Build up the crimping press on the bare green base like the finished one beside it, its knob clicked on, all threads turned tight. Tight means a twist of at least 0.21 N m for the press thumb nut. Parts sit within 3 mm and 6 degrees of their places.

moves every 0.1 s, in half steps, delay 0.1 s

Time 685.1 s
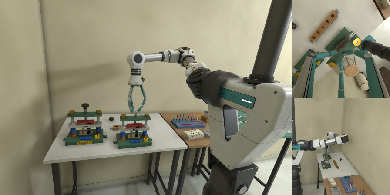C516 R494578446505600492554491416042t500472700i523514700m477513700e568496493

R412558608504472502500t500498500
R407570611505468504500
R409576613506466505500
R407576614507466507500
R409578613507464507500
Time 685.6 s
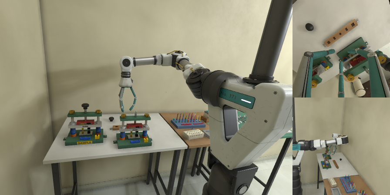C516 R476589467505600495569493428051t500468700i527516700m472516700e557504494

R409576613506464508500
R410578611505466506500
R413576609505468506500
R423572598505474506500
R435568581505478506500
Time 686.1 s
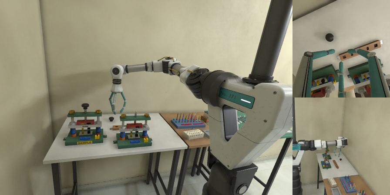C516 R457605490502600498584497446051t500468700i527516700m472516700e543516493

R453558558504484505500
R470546537
R484532519504494502500
R493520507
hold
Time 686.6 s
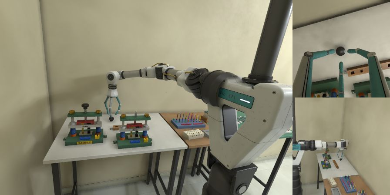C516 R449616501501600499589499454051t500468700i527516700m472516700e536524491

R503502498501500502500
R503498498
hold
hold
R503516498
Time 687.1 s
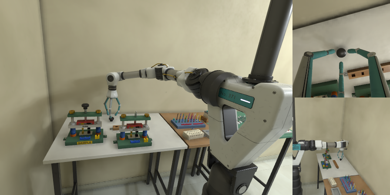C516 R449617501500600500589500455051t500468700i527516700m472516700e536524491

R503532498
R504538499
R503530500
R503518500
hold
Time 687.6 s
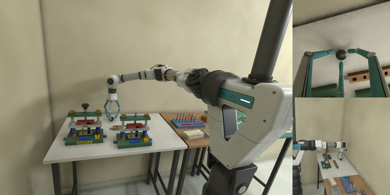C516 R449623501500600500589500455051t500468700i527516700m472516700e535525491

hold
Rt500503500i497498500m503498500
Rt500505500i495497500m505497500
Rt500505500m505497500
Rt500505500i495497500m505497500
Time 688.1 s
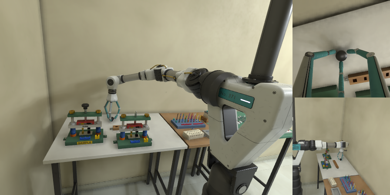C516 R449624501500600500589500455041t500473700i523513700m477513700e535526491

Rt500505500i495497500m505497500
Rt500506500i495497500m505497500
Rt500505499i494496498m507496498
Rt500512496i484491494m516491494
Rt500519493i475486490m525486490
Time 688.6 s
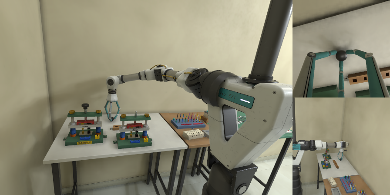C516 R449624501500600500589500455035t500476700i521512700m479512700e535526491

Rt500520493i475486490m525485490
Rt500518494i475486490
hold
hold
R503498498
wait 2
R509476491500498500500
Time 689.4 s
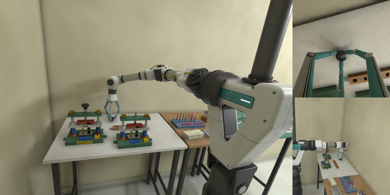C516 R449624501500600500589500455034t500477699i520512699m480512700e535526491

R518454480500496500500
R535430460500492500500
R552418438500488500500
R568410416500482500500e563438516
R580406403500478500500e571432513
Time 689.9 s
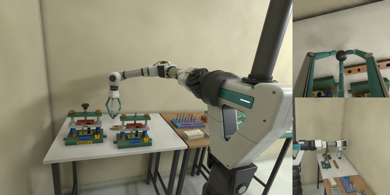C516 R455612493500600501592500460034t500477699i520512699m480512700e543516493

R589404394497474500500e573432509
R594404391499470498500e570434504
R593404389499468498500e567440501
R591404387499468498500e567452501
R593404389499468498500e562456497
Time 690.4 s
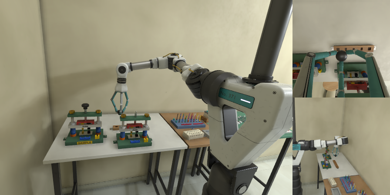C516 R472594472499600501598501479034t500477699i520512699m480512700e558503494

R593404389499468498500e556462496
R593406389499470498500
R589410391499472498500t500517495i474487490m525485490
R584420400499478498500
R575436412499482498500
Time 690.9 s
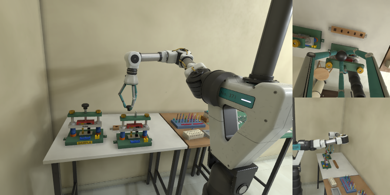C516 R490576450499600501600501499034t500477699i520512699m480512700e568496493

R558460434499488498500
R541484451499492498500
R523500471
R511506485
R505506494499498498500
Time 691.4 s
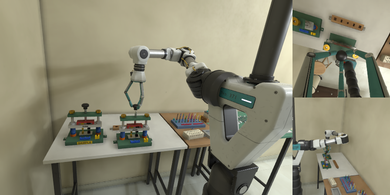C516 R497572441499600501600500504034t500477699i520512699m480512700e570494492

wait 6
R500498497
hold
hold
R502498496
R502500496
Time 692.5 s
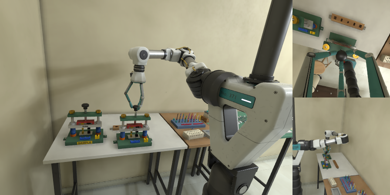C516 R498573441500600500600500505034t500477699i520512699m480512700e569495492

hold
R502502496
R503502498
R503504498
R503504498
R503506498
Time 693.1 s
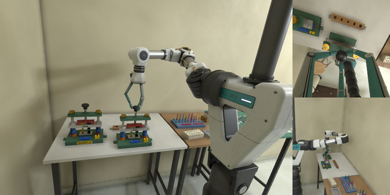C516 R498574440500600500600500505034t500477699i520512699m480512700e569495492

R500508497
R500510497
R502496499
R502496499
hold
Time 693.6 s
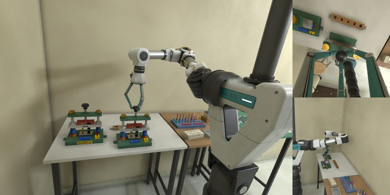C516 R498574440500600500600500505034t500477699i520512699m480511700e569495492

hold
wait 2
R502494496i476486490m526486489
R502492496
R502490496
hold
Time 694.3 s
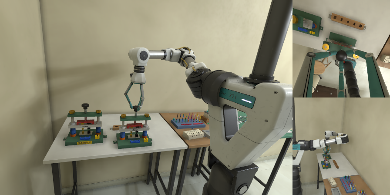C516 R498573440500600500600500505034t500477699i521512699m481512699e569494492

R502492499
hold
R502496499i474487491m524484490
hold
hold
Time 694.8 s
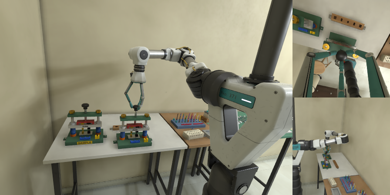C516 R498573440500600500600500505034t500477699i521512699m480512699e569494492

hold
R502500496
hold
R502502496
R502504499
R502504499
